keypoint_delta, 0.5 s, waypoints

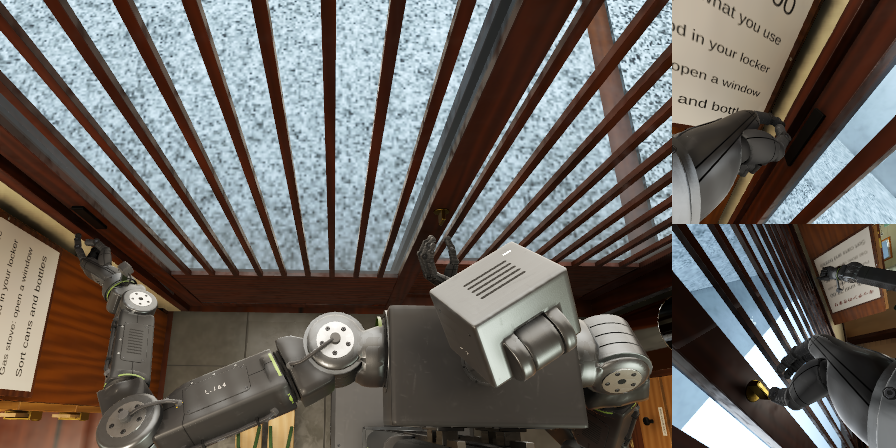R 213 996 338, 2 -34 94, -100 0 2, 20, tips 13 24 104, 18 57 105, 3 58 105, -10 57 102, -23 59 92. L -481 1040 356, -4 38 93, 100 2 3, 0, tips 28 -66 79, 24 -92 102, 5 -33 54, -8 -31 49, -18 -31 46. Camera 1982, 0 94 35, 100 0 0

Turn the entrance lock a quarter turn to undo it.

R502494540493500500507500500t500503500i500495500m500494500r500495500l500495500 Lt500500500i499500499m500500500r500500500l500500500
